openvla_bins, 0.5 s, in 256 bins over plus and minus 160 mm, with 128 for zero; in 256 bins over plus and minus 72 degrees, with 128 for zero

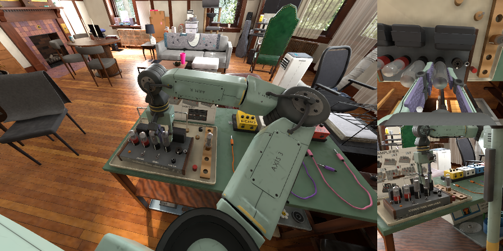R -96 48 523, 1 73 68, 98 12 -14, 29. Base. Camera 536, 0 -72 -69

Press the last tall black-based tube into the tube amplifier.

128 136 136 128 128 128 33 128 128 128
